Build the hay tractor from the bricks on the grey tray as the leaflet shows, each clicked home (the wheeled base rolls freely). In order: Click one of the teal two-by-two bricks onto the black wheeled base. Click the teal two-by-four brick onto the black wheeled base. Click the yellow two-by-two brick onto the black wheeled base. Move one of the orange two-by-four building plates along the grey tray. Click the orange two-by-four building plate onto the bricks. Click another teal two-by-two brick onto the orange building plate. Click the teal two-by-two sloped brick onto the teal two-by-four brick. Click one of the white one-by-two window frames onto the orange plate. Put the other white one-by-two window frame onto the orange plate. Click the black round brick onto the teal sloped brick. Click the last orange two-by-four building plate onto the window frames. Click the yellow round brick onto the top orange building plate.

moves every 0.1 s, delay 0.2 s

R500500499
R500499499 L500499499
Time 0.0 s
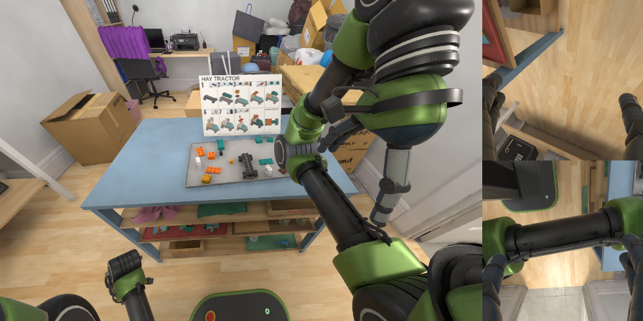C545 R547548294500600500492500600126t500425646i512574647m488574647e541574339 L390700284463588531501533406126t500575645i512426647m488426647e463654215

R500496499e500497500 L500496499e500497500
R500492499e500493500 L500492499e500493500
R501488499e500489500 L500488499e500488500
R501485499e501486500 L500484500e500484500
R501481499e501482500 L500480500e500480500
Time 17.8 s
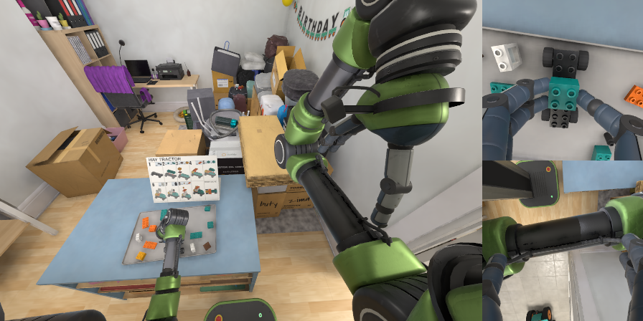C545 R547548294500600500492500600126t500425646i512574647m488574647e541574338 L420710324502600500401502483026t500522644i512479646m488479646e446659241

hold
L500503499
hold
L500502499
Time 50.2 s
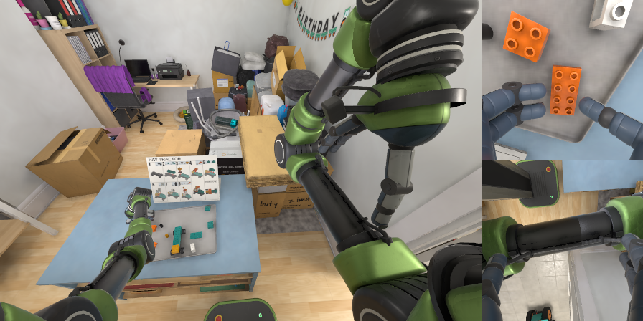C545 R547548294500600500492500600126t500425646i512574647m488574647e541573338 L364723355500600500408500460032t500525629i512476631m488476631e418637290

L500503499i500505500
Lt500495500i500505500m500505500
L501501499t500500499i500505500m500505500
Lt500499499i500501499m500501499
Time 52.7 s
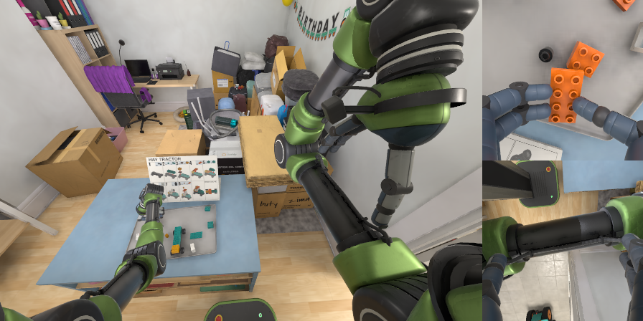C545 R547548294500600500492500600126t500425646i512574647m488574647e541573338 L383717357499600500408500460020t500518628i512481630m488481630e429644284

L577510507
L568512505
L557513503
L540513502
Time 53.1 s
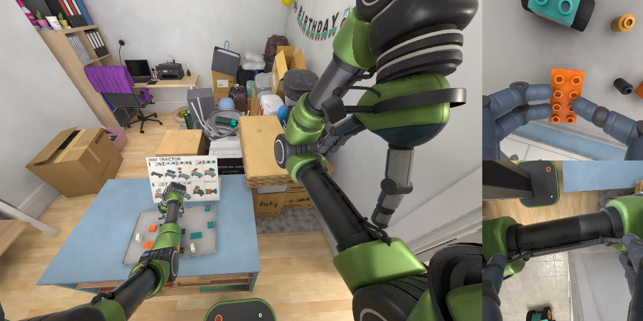C545 R547548294500600500492500600126t500425646i512574647m488574647e541573338 L412719360499600500408499460019t500518628i512482630m488482630e441647283

L526512501
L514508501
L506504500
L502501499500500499500
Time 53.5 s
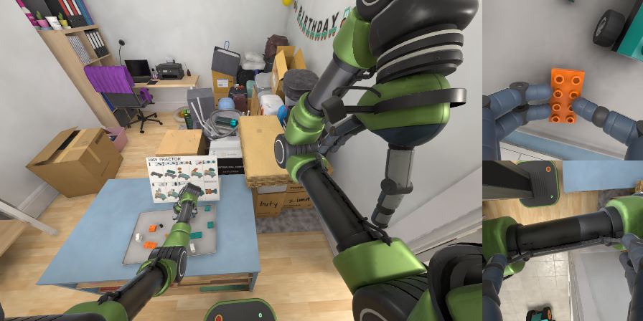C545 R547548294500600500492500600126t500425646i512574647m488574647e541573338 L424723361499600500408499460019t500518628i512482630m488482630e444646284

hold
L500499499
hold
hold
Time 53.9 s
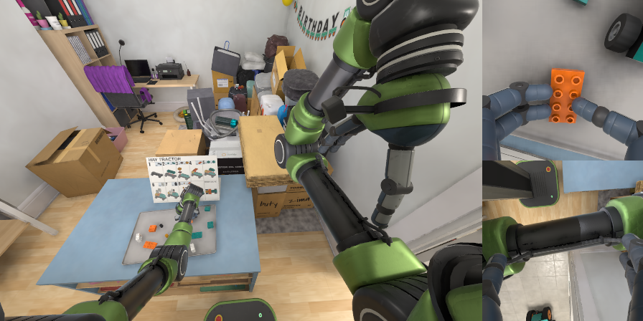C545 R547548294500600500492500600126t500425646i512574647m488574647e541573338 L426725361500600500408500460019t500518628i512482630m488482630e445646284

hold
L499499499
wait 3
L500501500500500501500
L501503500500500503500
L501504500
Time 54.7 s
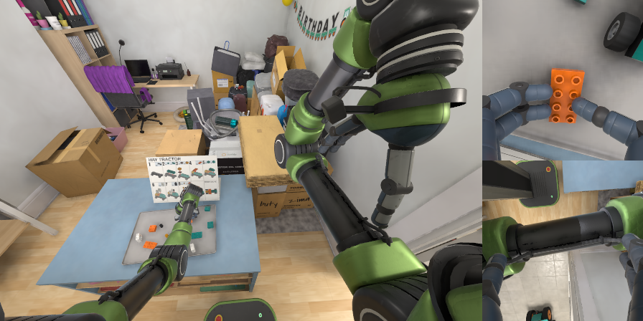C545 R547548294500600500492500600126t500425646i512574647m488574647e541573338 L425725361500600500408500460019t500518628i512482630m488482630e444646285

L501504499
hold
L500502499
hold
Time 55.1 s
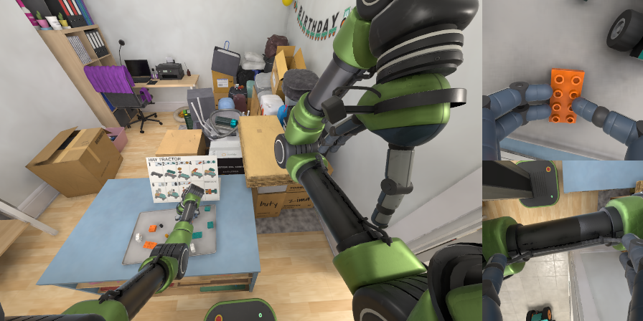C545 R547548294500600500492500600126t500425646i512574647m488574647e541573338 L425726361498600500408498460019t500518628i512482630m488482630e445645285

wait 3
Lt500498499i500502499m500503499
L500500499500500500500t500500501i500501500m500501500
Lt500502500i500498500m500498500
Lt500503500i500497500m500497500
Lt500505500i500495500m500495500
L500499499
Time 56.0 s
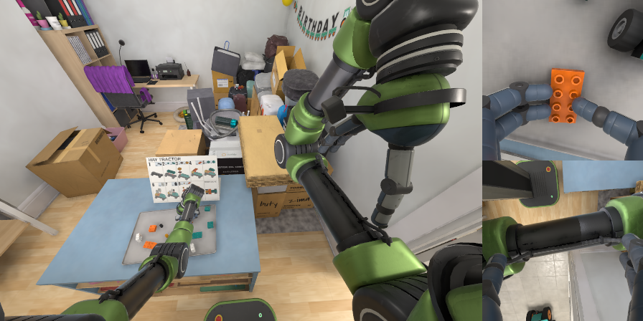C545 R547548294500600500492500600126t500425646i512574647m488574647e541573338 L425727361498600499408498460020t500518628i512481630m488481630e445645286

Lt500504501m500497500
hold
Lt500502501i500499500
Lt500502501
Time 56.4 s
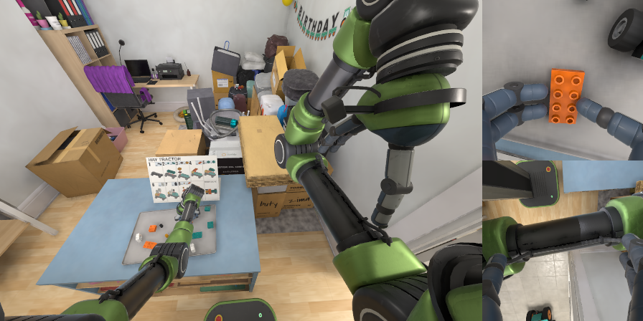C545 R547548294500600500492500600126t500425646i512574647m488574647e541573338 L425727361498600499408498460031t500524628i512476630m488476630e445645286

L501498499
L501496499
L500492499500502500500
L500487498500506500500
L500485498500515500500
L500487498500527500500
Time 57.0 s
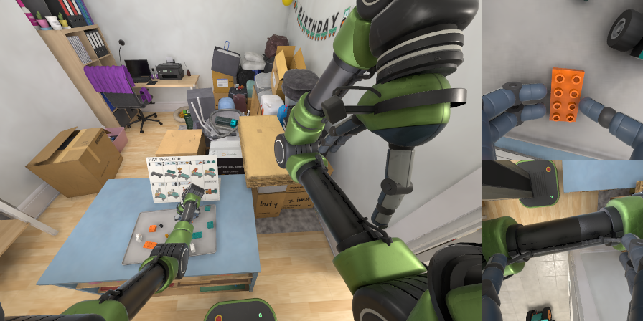C545 R547548294500600500492500600126t500425646i512574647m488574647e541573338 L425725361498600499408498461032t500525629i512476630m488476630e445646284

L500490498500536499500t500508500i500493500m500492500
L500492498500541499500
L499493498500544500500i500494500m500494500
L499494498500544500500
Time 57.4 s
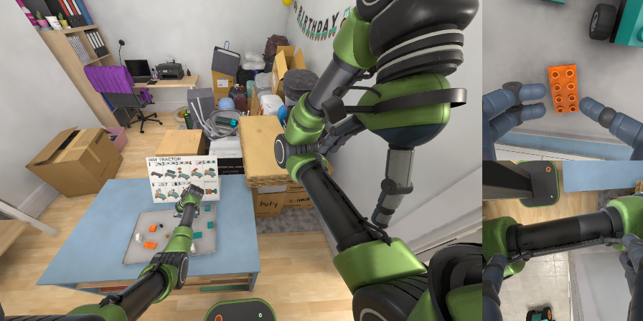C545 R547548294500600500492500600126t500425646i512574647m488574647e541573338 L426721361499600500400499491039t500529629i512473630m488473631e445650276

L499494498500545500500
L499494498500544500500
L500494498501545499500
L499494498501544499500
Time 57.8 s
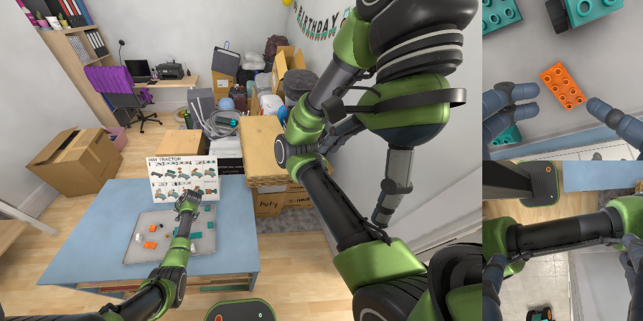C545 R547548294500600500492500600126t500425646i512574647m488574647e541573338 L425720361499600499409499540047t500533629i512469630m488469631e445654267

L499494498501541500500
L499494499501536500500
L499495499500529500500
L500497499500521500500
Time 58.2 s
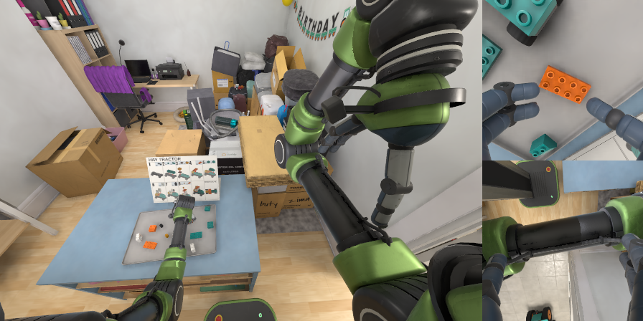C545 R547548294500600500492500600126t500425646i512574647m488574647e541573338 L425718361500600500434500575047t500533629i512469630m488469631e444655261

L500498499500513500500
hold
hold
L500499499
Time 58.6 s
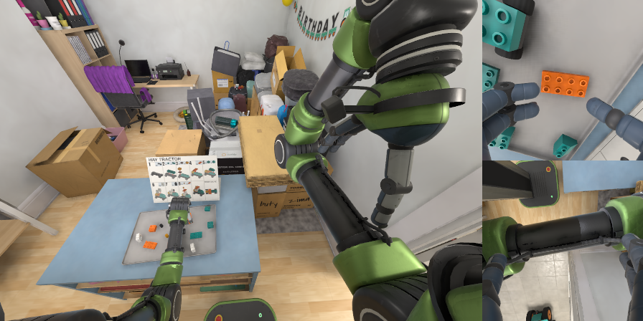C545 R547548294500600500492500600126t500425646i512574647m488574647e541573338 L425717361500600500458500591047t500533629i512469630m488469631e443656259

hold
hold
L500509499
L500518499500501500500
L500522499
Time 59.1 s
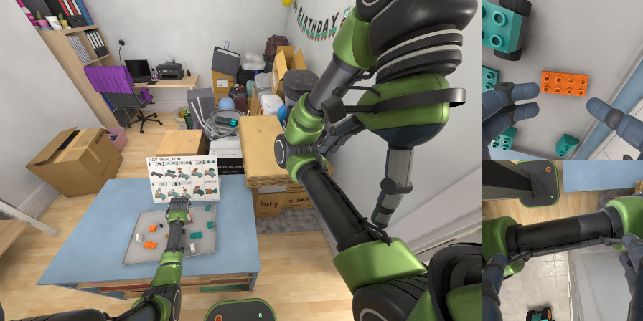C545 R547548294500600500492500600126t500425646i512574647m488574647e541573338 L425717361500600500459500591047t500533629i512469630m488469631e443656259

L500519499
L500513499
L500508499t500496500i500504500m500504500
Lt500495500i500505500m500505500
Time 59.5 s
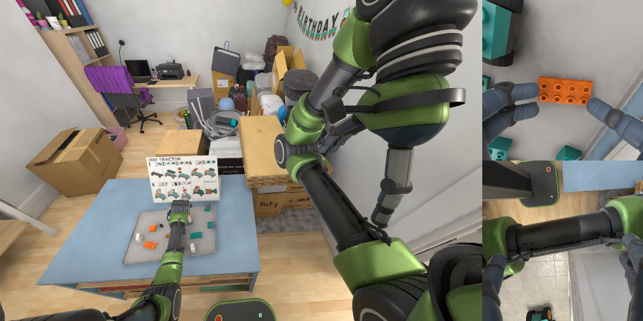C545 R547548294500600500492500600126t500425646i512574647m488574647e541573338 L425724360500600499460500592047t500533629i512469630m488469631e443656259

L501502500i500505500m500505500
Lt500498499i500501499m500501499
Lt500494497i500504498m500504498
L500501499t500490496i500507497m500507497
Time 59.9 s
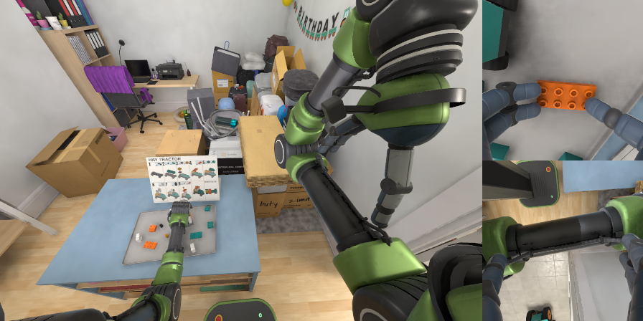C545 R547548294500600500492500600126t500425646i512574647m488574647e541573338 L425725361500600500460500592044t500531630i512471631m488471631e443656260

Lt500489495i500508497m500508497
Lt500489496
hold
L500494499
L500482499
L500470494500494500500
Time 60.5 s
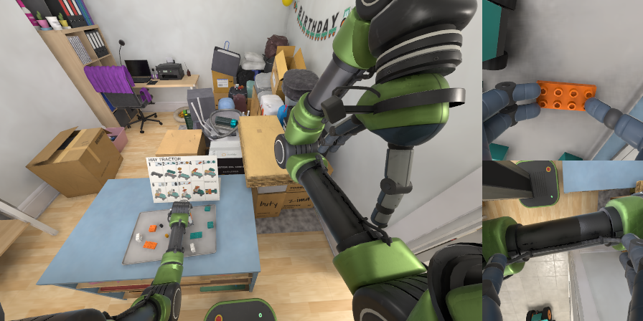C545 R547548294500600500492500600126t500425646i512574647m488574647e541573338 L425725361500600500460500592044t500531629i512470630m488470630e443656260

L498462484500484500500
L497463474500473500500
L496469467500466500500
L495477464500461500500
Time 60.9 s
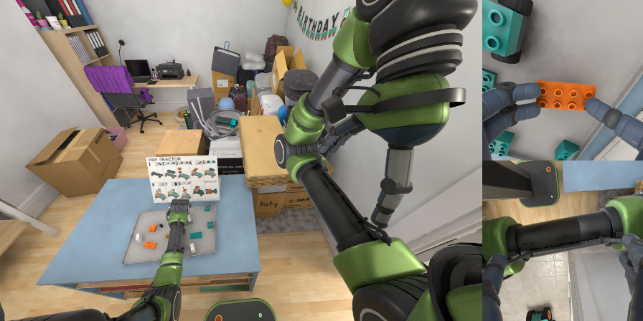C545 R547548294500600500492500600126t500425646i512574647m488574647e541573338 L425718359500600500455500589044t500531629i512470630m488470630e444656257

L495483462499460500500
L494486461499459500500
L494488462499459500500
L494491461499459500500
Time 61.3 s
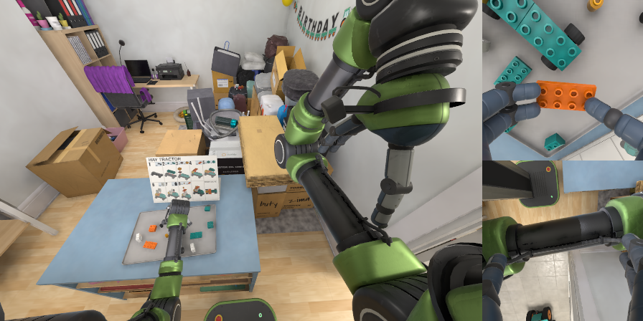C545 R547548294500600500492500600126t500425646i512574647m488574647e541573338 L423709348501600500423500564044t500531629i512470630m488470630e445658251

L495494461499459501500
L495497463499461501500
L496500468499466500500
L496503476499474500500
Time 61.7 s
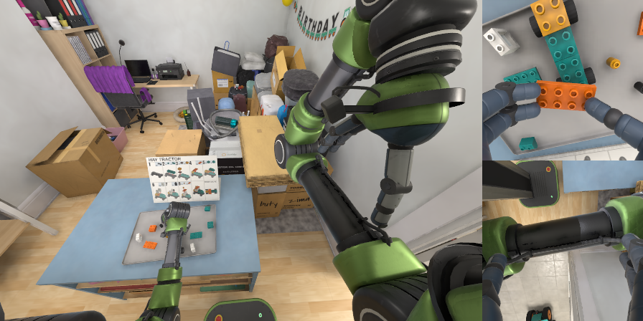C545 R547548294500600500492500600126t500425646i512574647m488574647e541573338 L421706334501600500401501517044t500531629i512470630m488470630e445658244

L498506482499482500500
L498506489499489500500
L499504494499494500500
hold
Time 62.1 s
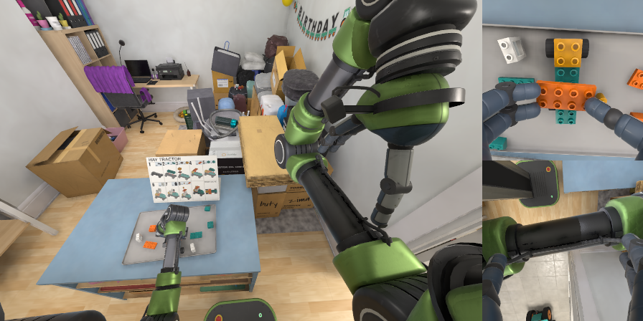C545 R547548294500600500492500600126t500425646i512574647m488574647e541574338 L420707326501600500401501488044t500531629i512470630m488470630e446658242

hold
hold
L501505498
L501509497499500500500
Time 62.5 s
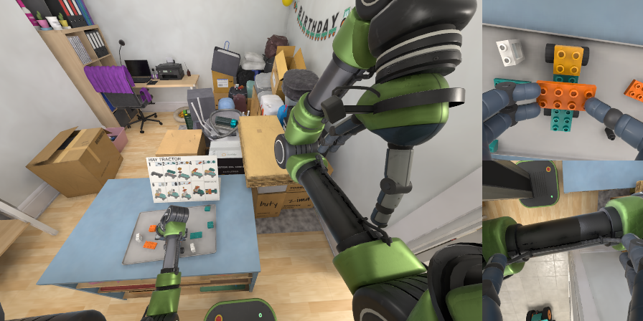C545 R547548294500600500492500600126t500425646i512574647m488574647e541573338 L420708325501600499401501484044t500531629i512470630m488470630e445658243

L501510496
hold
L501503497
L500501498
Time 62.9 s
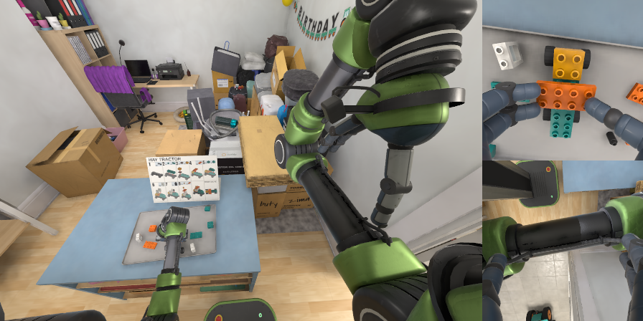C545 R547548294500600500492500600126t500425646i512574647m488574647e541573338 L420710325501600498401501484044t500531629i512470630m488470630e445658242

L500501498
L500501499
L500501499501500499500
L500502499
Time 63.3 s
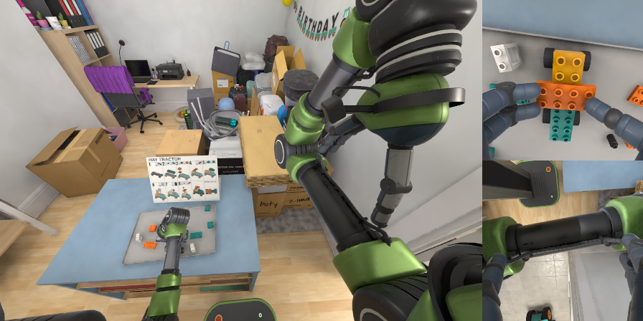C545 R547548294500600500492500600126t500425646i512574647m488574647e541573338 L420711324501600498401501484044t500531629i512470630m488470630e446658242

L500502499
L500503499500500499500
L500504499
L500506499500500499500
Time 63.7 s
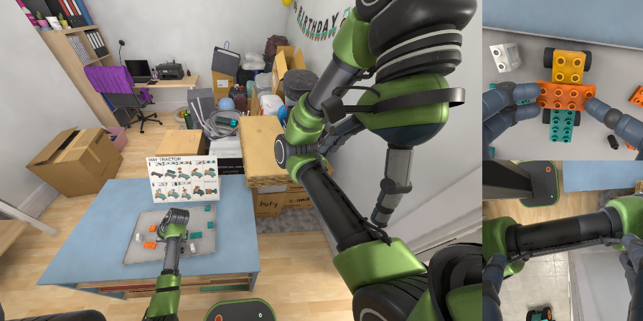C545 R547548294500600500492500600126t500425646i512574647m488574647e541574338 L420712324502600499401502484044t500531629i512470630m488470630e445658242

L500510499
L500514499500500499500
hold
hold
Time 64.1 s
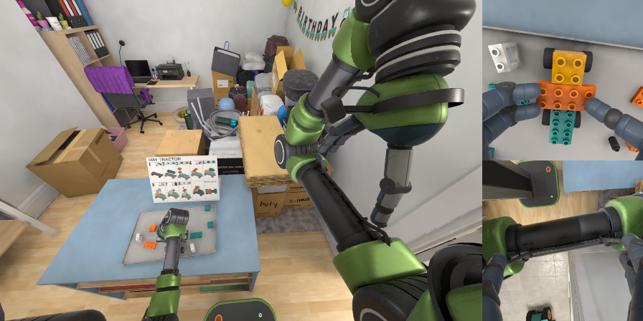C545 R547548294500600500492500600126t500425646i512574647m488574647e541574339 L420713325502600499401502484044t500531629i512470630m488470630e445659242

L501510497
hold
hold
hold
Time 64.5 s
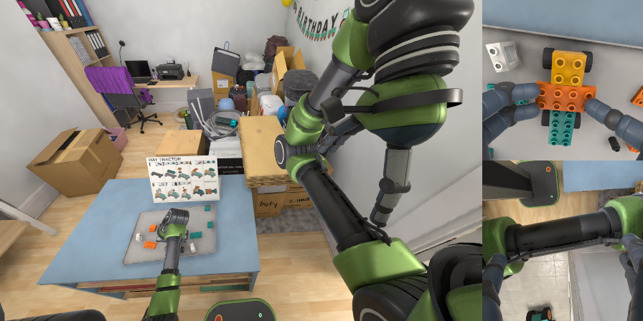C544 R547548294500600500492500600126t500425646i512574647m488574647e541574339 L419713326502600500401502484044t500531627i512470630m488470630e445659243

hold
L501510497
L501507497499500499500t500495499i500505499m500505499
L501501497499500500500t500499500i500501500m500501500
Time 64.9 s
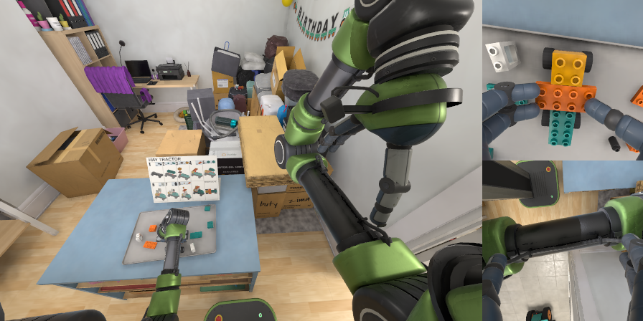C544 R547548294500600500492500600126t500425646i512574647m488574647e541574339 L420713326502600500401502484044t500531627i512470630m488470630e445659243

L501498498499500501500t500501501i500499500m500499500
L501497498t500500501i500499500
L501496499
L500495498
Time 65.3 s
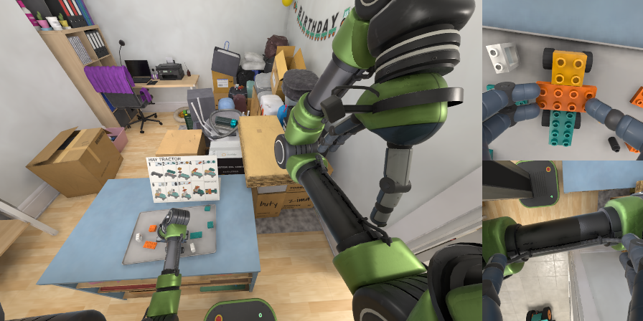C545 R547548294500600500492500600126t500425646i512574647m488574647e541574338 L420713325501600499401501484045t500531628i512470630m488470630e445658242

L500491499
L500487499
L500483499
L500483499t500501501i500499501m500499501
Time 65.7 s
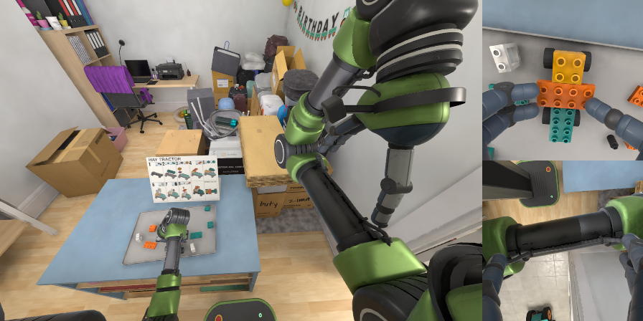C545 R547548294500600500492500600126t500425646i512574647m488574647e541573338 L420711324501600499401501484045t500531628i512469630m488469630e446658242

L500486499
L500491499t500502501
hold
hold
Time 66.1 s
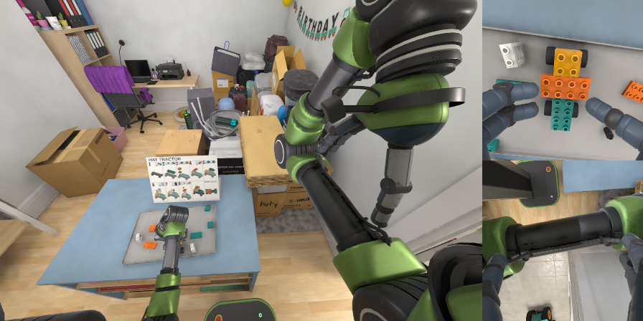C545 R547548294500600500492500600126t500425646i512574647m488574647e541573338 L420706324501600499401501484047t500532629i512468631m488468630e446658242

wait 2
Lt500502502i500498502m500498502
Lt500511510i500489510m500489510
Lt500526516i500474516m500474516
Lt500535514i500469514m500469514
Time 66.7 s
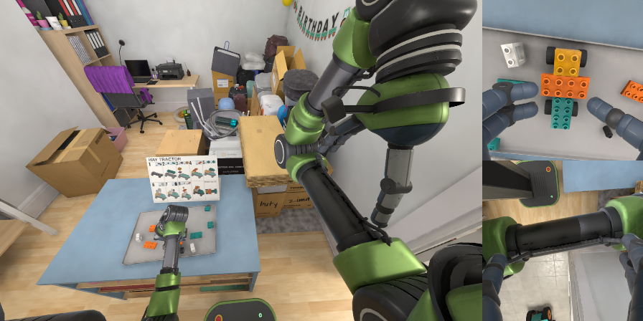C545 R547548294500600500492500600126t500425646i512574647m488574647e541573338 L420706324501600499401501484051t500535631i512467632m488467632e446658242

Lt500529507i500474507m500474507
Li500487501
Lt500507499i500491499m500491499
hold
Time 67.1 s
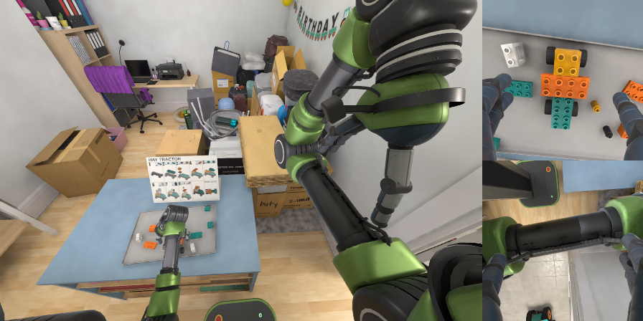C545 R547548294500600500492500600126t500425646i512574647m488574647e541573338 L420706324501600499401501484122t500571647i512432648m488432648e446658242

hold
L506495503499506500500t500492500i500509500m500508500
L513491508498514500500t500488500i500512500m500512500
L523490515496526500500i500511499m500511499
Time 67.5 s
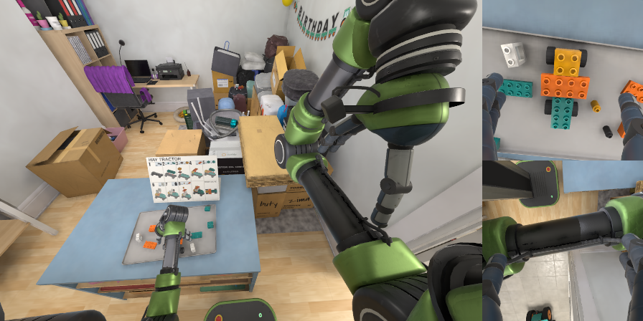C545 R547548294500600500492500600126t500425646i512574647m488574647e541573338 L421705324501600498401501485126t500573646i512428647m488428647e446658242

L531493520495535500500t500491499i500510499m500510499
L536497523494540501500t500490500i500511500m500511500
L537501524494542502500t500490499i500512500m500512500
L538503525495543503500t500489499i500512500m500513500
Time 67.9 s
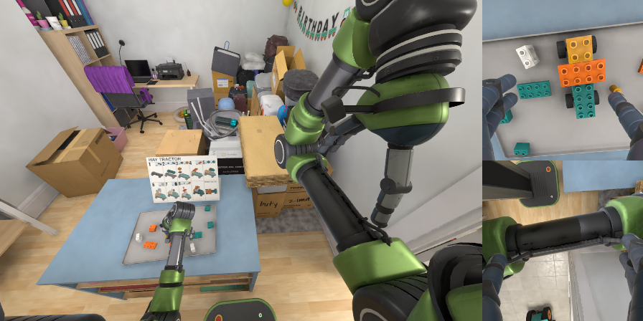C545 R547548294500600500492500600126t500425646i512574647m488574647e541573338 L428703329500600494401501514102t500561646i512442647m488442646e446658244

L538505525495544503500t500489500i500512500m500512500
L539507524496544503500t500488500i500512500m500512500
L538509524496543504500t500487500i500512500m500512500
L539511524497543504500t500488500i500512500m500512500
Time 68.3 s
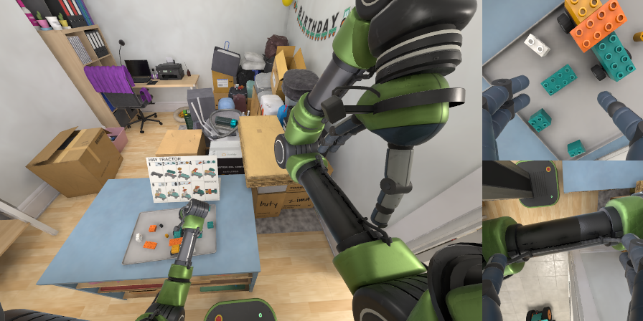C545 R547548294500600500492500600126t500425646i512574647m488574647e541573338 L440704338492599488420500559074t500548645i512456647m488456647e447658248

L538513523497542504500t500488500i500511500m500510500
L534515521498538504500t500495500i500505500m500505500
L528515517499532503500t500495500i500504500m500504500
L520514512500523502500
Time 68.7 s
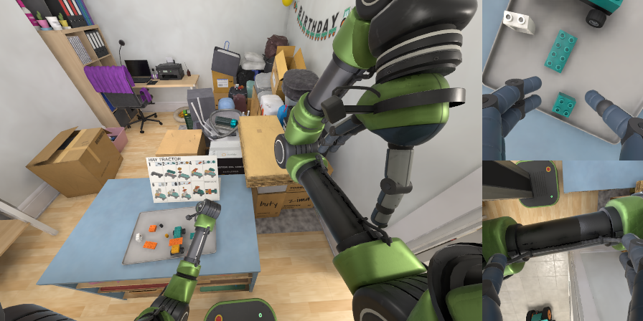C545 R547548294500600500492500600126t500425646i512574647m488574647e541573338 L452708346481598490457501590046t500533646i512469647m488469647e449657251

L513513507501516501500t500492498i500506499m500506499
L507509504501509501500t500497499i500502499m500502499
Lt500500501i500499500m500499500
Lt500503501i500498501m500498501
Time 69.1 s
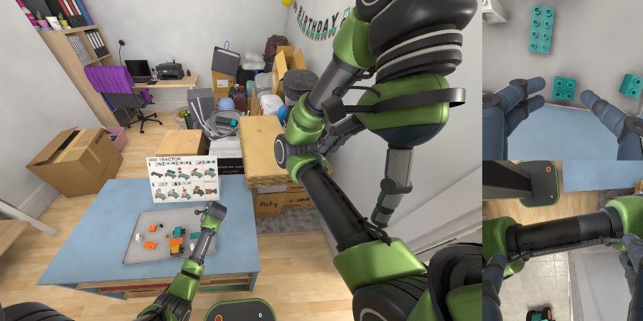C545 R547548294500600500492500600126t500425646i512574647m488574647e541573338 L459713350476597496483500599035t500527644i512474646m488474646e451657252

Lt500502501
hold
hold
L500509499
L499518500
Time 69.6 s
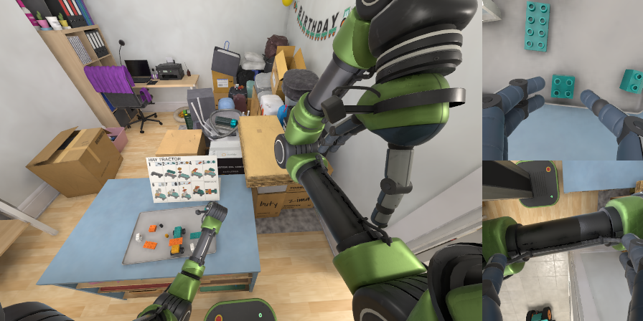C545 R547548294500600500492500600126t500425646i512574647m488574647e541573338 L459714351476597496484500599040t500529646i512472647m488472647e451657252

L499522500
L499520500t500495500i500505500m500505500
L500514499t500494500i500506500m500506500
L500508499i500506500m500506500
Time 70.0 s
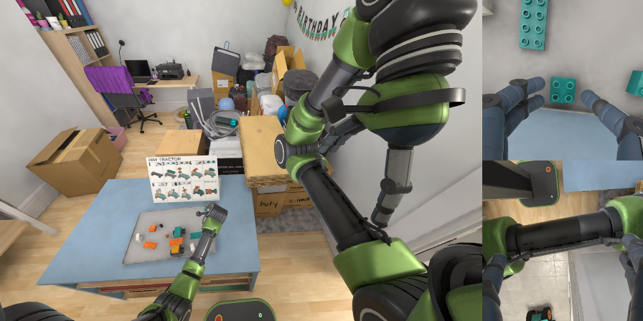C545 R547548294500600500492500600126t500425646i512574647m488574647e541573338 L459720351476597496484500599039t500528646i512473647m488473647e451657253

Lt500494500i500506500m500506500
L500501499t500495499i500504499m500504499
Lt500488496i500509497m500509497
Lt500480491i500515494m500515494
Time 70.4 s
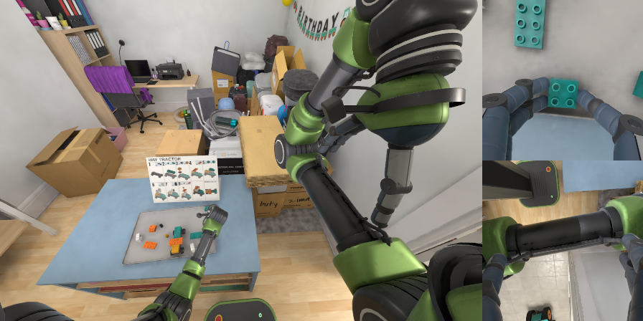C545 R547548294500600500492500600126t500425646i512574647m488574647e541573338 L459722351476597496484500599029t500523646i512478647m488478647e451657253

Lt500479491i500516494m500516494
Lt500479491i500517494m500517494
Lt500480492i500518494
L499498499500499500500
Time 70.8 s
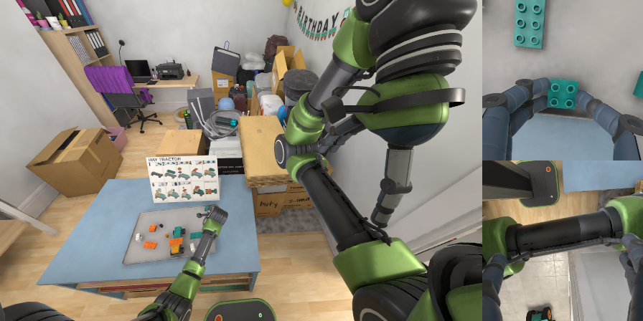C545 R547548294500600500492500600126t500425646i512574647m488574647e541573338 L459722351476597496484500599026t500521645i512478646m488479646e451657253

L497489498500496500500
L492478496500491500500
L481471492500479500500
L470470488500468500500
L463473485499460500500
